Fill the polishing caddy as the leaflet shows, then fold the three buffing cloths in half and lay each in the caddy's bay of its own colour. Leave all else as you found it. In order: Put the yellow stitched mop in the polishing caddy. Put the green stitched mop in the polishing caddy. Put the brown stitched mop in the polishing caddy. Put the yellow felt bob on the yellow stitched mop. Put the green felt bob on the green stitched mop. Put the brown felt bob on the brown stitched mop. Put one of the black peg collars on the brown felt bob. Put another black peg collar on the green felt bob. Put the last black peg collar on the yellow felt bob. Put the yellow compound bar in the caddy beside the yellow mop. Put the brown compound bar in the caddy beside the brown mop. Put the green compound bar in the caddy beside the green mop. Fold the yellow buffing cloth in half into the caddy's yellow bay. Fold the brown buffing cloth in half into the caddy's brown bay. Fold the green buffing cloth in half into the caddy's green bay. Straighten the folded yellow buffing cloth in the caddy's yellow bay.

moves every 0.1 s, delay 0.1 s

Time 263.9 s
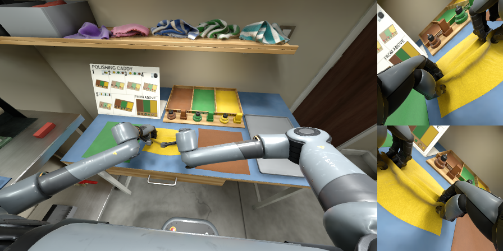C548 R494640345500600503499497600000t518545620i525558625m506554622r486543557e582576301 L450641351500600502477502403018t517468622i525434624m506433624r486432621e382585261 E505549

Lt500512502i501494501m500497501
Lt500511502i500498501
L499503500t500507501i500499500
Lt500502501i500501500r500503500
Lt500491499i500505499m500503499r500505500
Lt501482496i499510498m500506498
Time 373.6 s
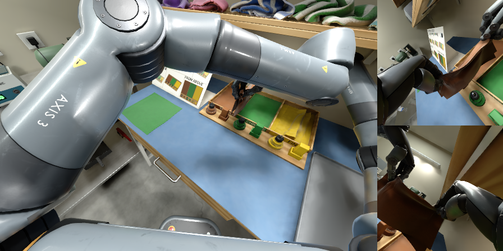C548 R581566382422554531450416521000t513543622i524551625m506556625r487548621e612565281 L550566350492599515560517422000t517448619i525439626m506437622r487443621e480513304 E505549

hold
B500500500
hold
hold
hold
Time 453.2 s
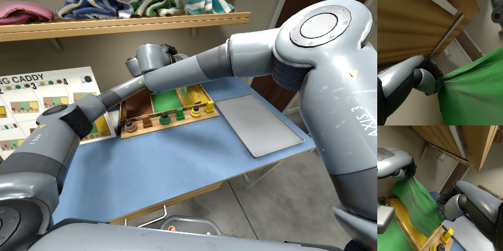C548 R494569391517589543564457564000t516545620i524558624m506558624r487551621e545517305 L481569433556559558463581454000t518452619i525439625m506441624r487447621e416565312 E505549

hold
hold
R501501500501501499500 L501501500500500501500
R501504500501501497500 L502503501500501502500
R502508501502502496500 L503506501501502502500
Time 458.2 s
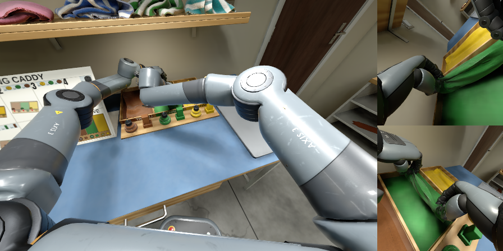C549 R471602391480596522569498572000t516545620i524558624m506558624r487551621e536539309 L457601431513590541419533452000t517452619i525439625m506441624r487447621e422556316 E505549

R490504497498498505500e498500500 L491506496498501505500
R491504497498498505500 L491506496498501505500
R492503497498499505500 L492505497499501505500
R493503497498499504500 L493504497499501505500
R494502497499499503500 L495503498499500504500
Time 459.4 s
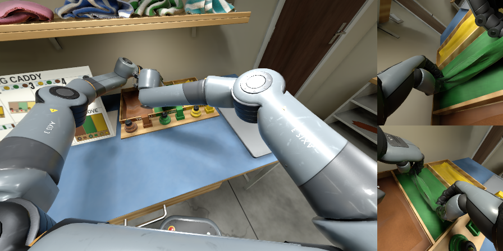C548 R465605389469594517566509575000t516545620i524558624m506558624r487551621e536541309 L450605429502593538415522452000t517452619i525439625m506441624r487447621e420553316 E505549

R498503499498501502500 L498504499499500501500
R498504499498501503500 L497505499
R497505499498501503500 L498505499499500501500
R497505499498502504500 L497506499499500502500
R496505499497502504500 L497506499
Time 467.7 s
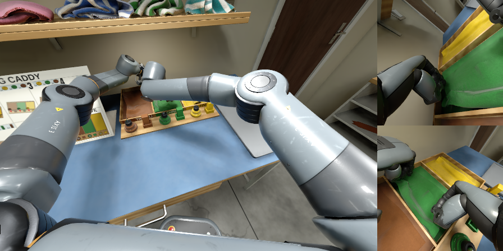C549 R467603391460591514573522565000t529541582i523544622m506544575r487540567e538542310 L453603431502593536419523446000t523456581i524452624m506456575r487460567e422553317 E505549

R506505503499502500500t498500498 L505504503501497498500
R506507503499502500500i500502501 L505506503501497498500
R505509503499502500500t498501499i500501501 L504508502501497498500
R504510503499502500500t498502499 L503510502501497498500
R503511502499502500500i500499500 L503510502501497498500
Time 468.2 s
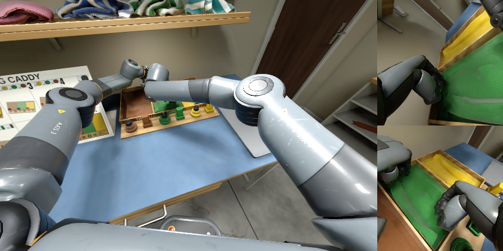C549 R470608393460591513575524561000t526542581i524549624m506544575r487540567e537544310 L455607433503592538423527442000t523456581i524452624m506456575r487460567e423556317 E505549

R503511502499502500500t499501499i500497499 L502510502501498499500
R502509501t499501499 L501509502501498499500
R501507501499501500500 L501506501
L501503500
R500501500t499501500i500499500
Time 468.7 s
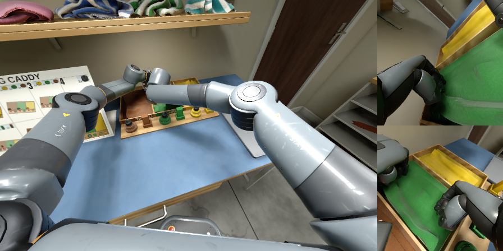C549 R471612393461591513577525559000t524543581i523546623m506544575r487540567e536547309 L456611433504592539425529440000t523456581i524452624m506456575r487460567e424559316 E505549

hold
Ri500501500
hold
L500500500
R501501500i500501500
L500501500
R501501500 L500502500
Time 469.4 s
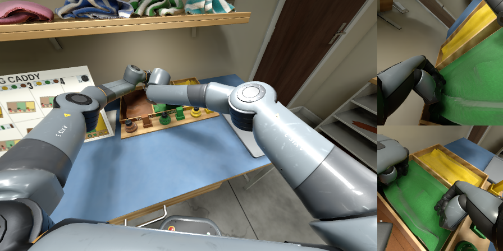C548 R471613393461591513577525559000t523543581i523547624m506544575r487540567e536548309 L456611434504592539425529440000t523456581i524452624m506456575r487460567e424559317 E505549

R501501500 L500502500
R501501500
R501501500 L500501499
R501502500 L500502499
Li500502499
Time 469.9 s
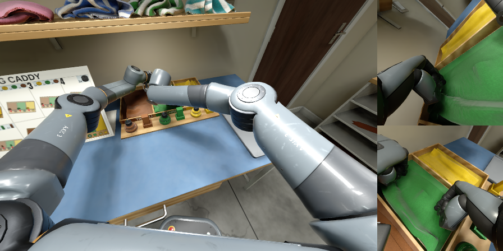C548 R472613394461591513577525559000t523543581i523547624m506544575r487540567e536548309 L456612433504592539425529440000t523456581i524452624m506456575r487460567e424559317 E505549

L500502500
Ri500502501 L500502500500500500500
Li500502499
Li500503499
Ri500501500 Li500504499
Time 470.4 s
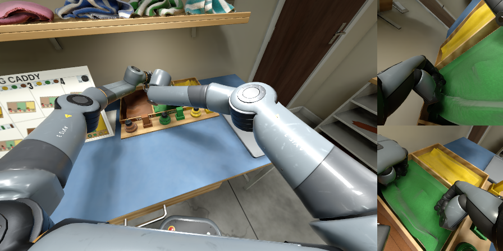C548 R472613394461591513577525559000t523544581i523547624m506544575r487540567e536548310 L456612434504592540425529440000t523456581i524452624m506456575r487460567e424560317 E505549

hold
R501501501
Ri500502501 L500501500i500502499
R502500501 L501501501
R503500501 L502501501i500502499
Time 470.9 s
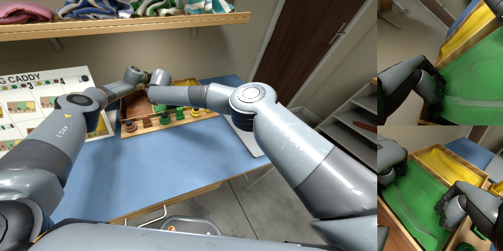C548 R472613394461591513577525559000t523543581i523547624m506544575r487540567e536548310 L456612434504592539425529440000t523456581i523453624m506456575r487460567e424560317 E505549

R504500501 L503501501
R504500502 L504501501i500502499
R504501502 L505500501
R504501502i500501500 L505500501
R505500502e503496501 L504501502
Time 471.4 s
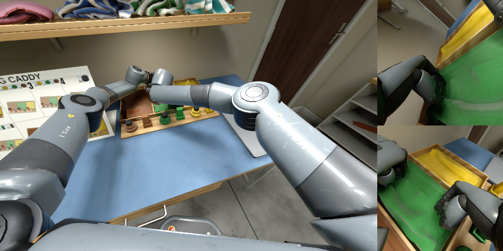C548 R474613395461591513577525559000t523544581i523547624m506544575r487540567e538548310 L458612434504592539425529440000t523456581i523457622m506456575r487460567e426560317 E505549

R505500501 L504500502
R504500501i500502501 L504500502i500498501
R503500502i500502501 L503501502
R503500501 L502501501
Ri500501500 L502500500
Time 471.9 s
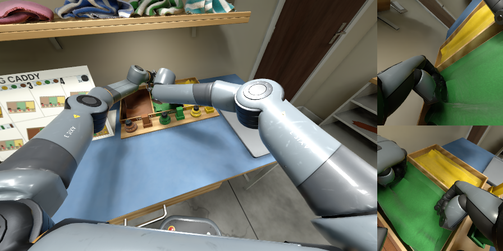C548 R477613395461591513577525559000t523544581i524548624m506544575r487540567e540546310 L460612435504592540425529440000t523456581i523457622m506456575r487460567e429561318 E505549

R501501501 Li500498501
Li500498501
Ri500499500
Ri500498500
Ri500499500
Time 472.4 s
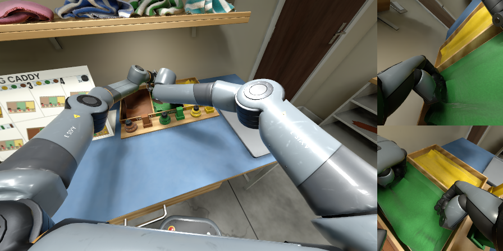C548 R477613395461591513577525559000t523544581i523547624m506544575r487540567e540547310 L460612435504592539425529440000t523456581i523455623m506456575r487460567e429561318 E505549

Ri500501500 L501501500
R501500500 Li500500499
R502500500 L502501501
R504500501i500502501 L504501502i500501500
R504500502 L505501501i500499501
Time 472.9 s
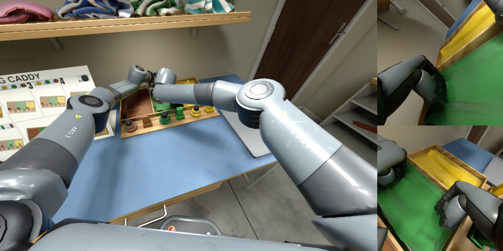C548 R478613395461591513577525559000t523543581i523547624m506544575r487540567e541546310 L461612435504592540425529440000t523456581i523457621m506456575r487460567e431562318 E505549

R504500502 L506501501i500499501
R505501502i500501500 L506501502i500500499
R506501502 L506501503i500501499
R507501502 L506501503
R508501503r500501500 L506501502i500500499
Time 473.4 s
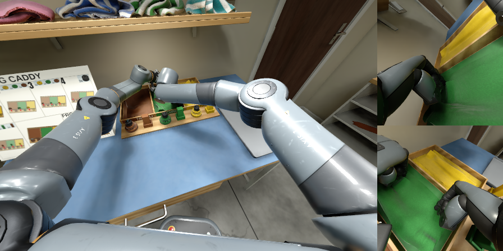C548 R479613396461591513576525560000t523543581i523547624m506543574r487539566e542546311 L464612436504592540425529440000t523457581i523455623m506456575r487460567e436564319 E505549

R510501503i500502501 L508502502
R511501504 L508502502i500499500
R512500504m500502501 L507502502
R512500504i500501500r500501502 L506502502e501497501
R512500504m500502502r500502502 Le498495501
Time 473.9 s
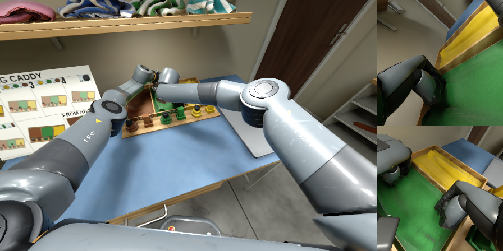C548 R480613396461591513576525560000t523544581i523547624m506543573r487540565e544546311 L467612437504592540425529441000t523457581i523455623m506456575r487460567e441565319 E505549

Li500498500
Ri500502501m500502503r500502503
L500502501i500498501
R507501503m500502502 L499502501i500497501
R505501503i500501500m500502502 L497502500
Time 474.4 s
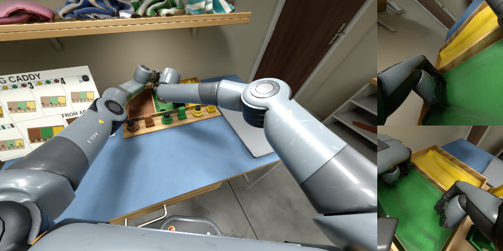C548 R481613397461591513576525560000t523544581i524548624m506544575r487540567e544546311 L467612437504592540425529441000t523457581i523453624m506456575r487460567e440565319 E505549

Ri500500499
hold
Ri500501500 L498502501
R504501502
Rm500501501
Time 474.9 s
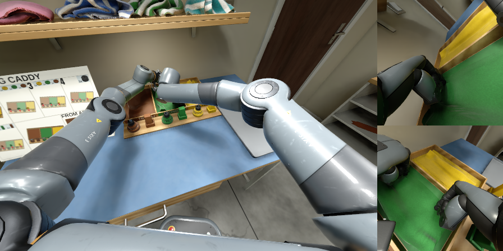C548 R481613397461591513577525559000t523543581i523547624m506544576r487541568e543547311 L466612437504592540425529441000t523456581i524452624m506456575r487460567e439564319 E505549

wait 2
R501500501r500499500 L498501501
R500499501 L498500501
R498498500m500500499r500499499 L498498500
R497496499500499500500 L497496500500499500500
R496493498500497497500m500499499 L496493500500499499500
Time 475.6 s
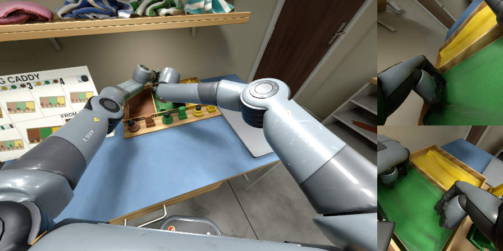C549 R480613396461591513577525559000t523543581i523547624m506545576r487540568e543546311 L466611437504592540425529440000t523456581i524452624m506456575r487460567e435561319 E505549

R498491498500495494500 L497492500500499498500i500501500
R500492498500493492500 L498491501500499498500
R500493498500493491500 L498493502500498498500
R499494498500493492500 L498495502500498497500
R499496498499494493500 L497496501
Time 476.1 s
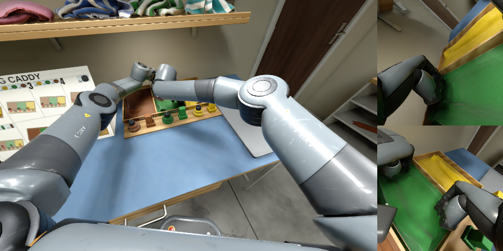C548 R480609395472595509572515567000t523543581i523547624m506544575r487540567e539544310 L464608437506592540428531438000t523456581i523453624m506456575r487460567e433559319 E505549

R499496498499494493500 L497496501500499498500
R499496498500494492500 L498496501500498498500
R499496498500494492500 L498497501500498498500
R500497499500494493500 L497497501500499498500
R500498499500493493500 L497498501500499498500
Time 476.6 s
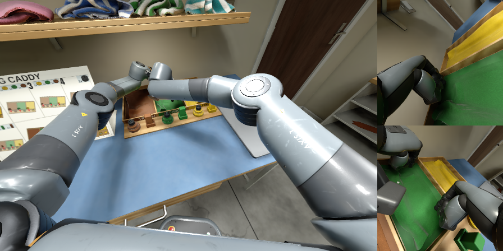C548 R480607394483598505567507574000t523543581i523547624m506544575r487540567e536543309 L463606438509591540431534436000t523456581i523453624m506456575r487460567e433559319 E505549

R500498498499494493500e493497498 L498498502500498498500
R500498498499495493500 L498498502500498498500
R500498498500495494500 L498498501
R500500499500496496500 L499499500500499499500
R500500500500498497500 L500500500
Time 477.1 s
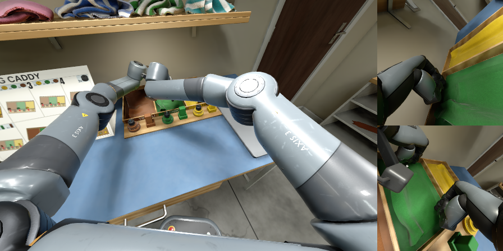C548 R481606394496600503558499582000t523543581i523547624m506544575r487540567e533542308 L462605439511591540434536435000t523456581i523453624m506456575r487460567e432559319 E505549

hold
R500500499
hold
hold
R500501500 L500501501500499499500
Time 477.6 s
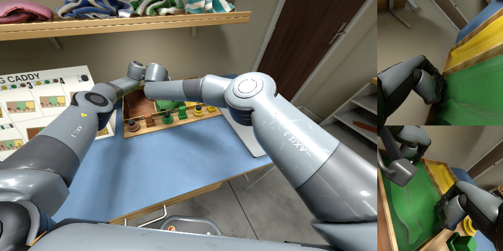C548 R481606393498600503557498582000t523543581i523547624m506544575r487540567e533542308 L462605439511591540434537434000t523456581i523453624m506456575r487460567e432559319 E505549

R500502500 L499502501500498497500
R501503499499500501500 L498504501500497496500
R502504498 L497505502500496495500
R502505497499501501500 L497506502500495494500
R502505497498501501500 L497506502500494494500
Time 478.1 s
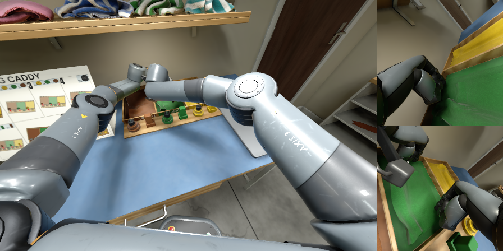C548 R481607393497600502557500582000t523543581i523547624m506544575r487540567e534543309 L461607440515590540441541431000t523456581i523453624m506456575r487460567e432562318 E505549

R501505497498501501500 L497506502500494494500
R501505498499501501500 L496507502500494494500
R502505498499501501500 L497506502501495494500
R502504498499501501500 L497505502500496494500
R502503498499501501500 L498505501500496496500
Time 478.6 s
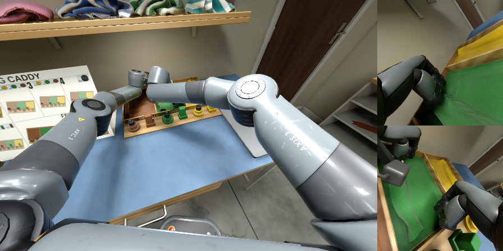C549 R482610392495600500559503581000t523543581i523547624m506544575r487540567e535544309 L459610441521588543453547426000t523456581i523453624m506456575r487460567e430565317 E505549

R501502499 L499503501500497498500
L499501500500499499500
R500501499
hold
hold
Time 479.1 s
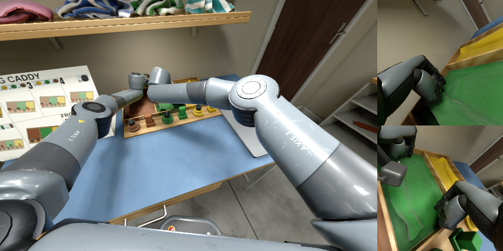C548 R482611391494600499559504580000t523543581i523547624m506544575r487540567e536544309 L459611441523587543457549424000t523456581i523453624m506456575r487460567e430566317 E505549

R500500500 L500500500
R500501500 L500501500
R500502500
R500502500 L500501500
L500501500
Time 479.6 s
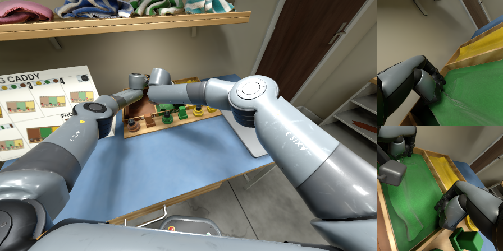C549 R482612391495600499559504580000t523543581i523547624m506544575r487540567e535544309 L459612441523587543457549424000t523456581i523453624m506456575r487460567e431567317 E505549

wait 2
R500501500
hold
L501500500
R501500500
R501500500499501500500 L502500501
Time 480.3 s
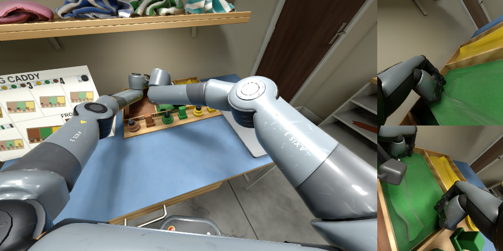C548 R482612391495600499559504580000t523543581i523547624m506544575r487540567e535545309 L459612441523587543457549424000t523456581i523453624m506456575r487460567e431567317 E505549

R502500501 L504500501
R502500501499501501500 L505500501501499499500
R503500501 L504500501
R503500501500501501500 L505500501i500501500
R503500501500502501500 L506500501
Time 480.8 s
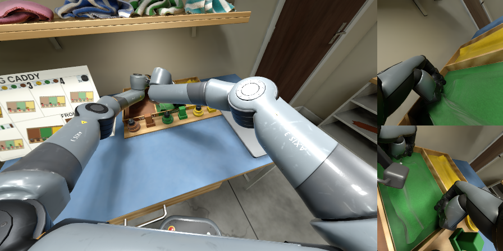C548 R483612392494600498561506579000t523543581i523547624m506544575r487540567e536545309 L461612442523587544458550424000t523456581i523453624m506456575r487460567e432567317 E505549

R503500501499502501500 L506500501500499500500
R503500501i500502501 L506500501
R502500500499501500500 L506500501
R503500501500502501500 L506500501
R503501501500502501500i500501500 L506500501500499500500
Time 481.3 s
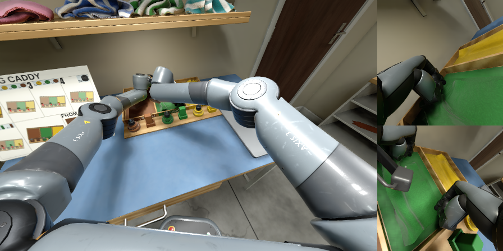C548 R484612392492600497563507577000t523544581i524548624m506544575r487540567e536545309 L464612442523587544459550424000t523456581i523453624m506456575r487460567e434568317 E505549

R503501501 L505500501
R502500500499501500500i500501500 L504501501
R502500500 L503501501
L502500501501500500500
R501500501500501500500 L502500500
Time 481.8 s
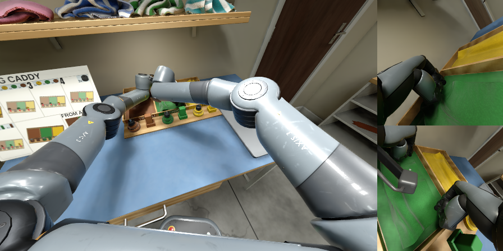C548 R486612392491600496564508576000t523543581i523547624m506544575r487540567e537545310 L466612443522587545459550423000t523456581i523453624m506456575r487460567e436568317 E505549

Ri500502501
hold
hold
R500499500i500501500 L500498500
R500497500e500494499 L500496500
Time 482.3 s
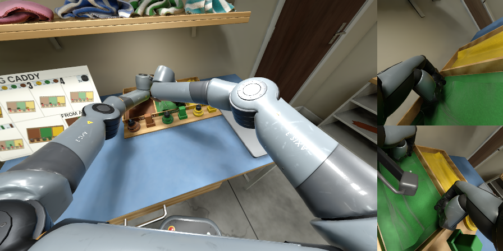C548 R486612393491600497565508576000t523544581i524548624m506544575r487540567e536545309 L466612443522586545459550424000t523456581i523453624m506456575r487460567e435568317 E505549

R500493500 L500493500500500499500
R500490499502500499500 L500491499
R500490498505501496500i500501500 L501490498501503498500
R500490499507502494500 L500490497503505498500
R499490499508501493500 L500491497503505498500i500500501
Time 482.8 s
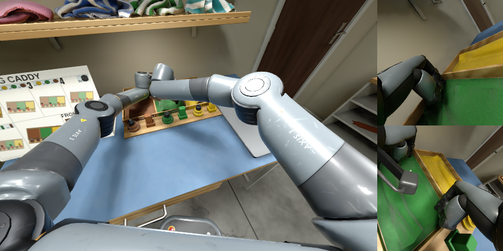C548 R486608392495600502566502575000t523543581i523547624m506544575r487540567e536541309 L467608443526585546458552425000t523456581i523453624m506456575r487460567e431566317 E505549

R499490498507501493500 L500491497502504498500
R501489499506501493500 L502490496501504498500
R502488500506500493500 L503489496501504498500
R503488500505500493500 L503489496501505499500
R504488500504500494500 L503490497501505499500
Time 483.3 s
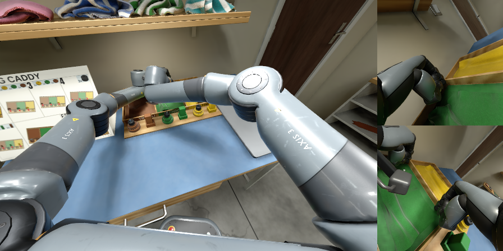C548 R487602392508599514566484574000t523543581i523547624m506544575r487540567e534538308 L468603441532583546454556431000t523456581i524453623m506456575r487460567e428564317 E505549

R504489500503500494500 L504490497501504499500
R505490500503500494500 L505491497501503499500
R504493500502500495500 L503493498501502500500
R503495501 L502495498500502500500
R501497501500500499500
